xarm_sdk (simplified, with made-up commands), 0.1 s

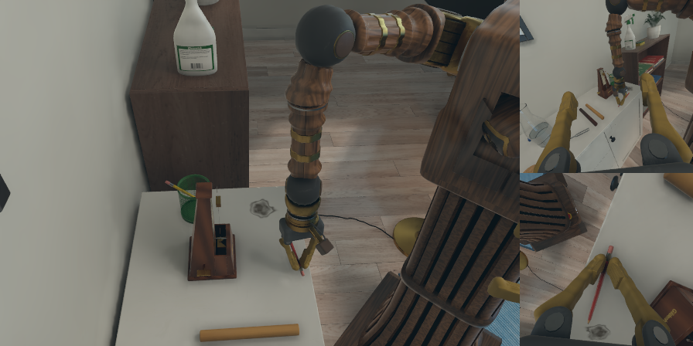R 403 -291 35, 10 13 -99, 82 -58 1, 5. L 416 41 371, 4 -100 -4, -100 -4 4, 100. Camera 897 -5 837, -56 -46 -68, -65 76 2
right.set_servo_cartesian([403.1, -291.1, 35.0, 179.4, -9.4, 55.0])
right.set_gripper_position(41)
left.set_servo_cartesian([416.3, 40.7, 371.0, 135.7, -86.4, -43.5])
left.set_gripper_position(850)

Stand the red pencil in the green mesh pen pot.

right.set_servo_cartesian([399.6, -314.0, 78.2, 175.2, -16.3, 48.1])
right.set_gripper_position(48)
left.set_servo_cartesian([416.0, 40.7, 370.8, 135.5, -86.4, -43.3])
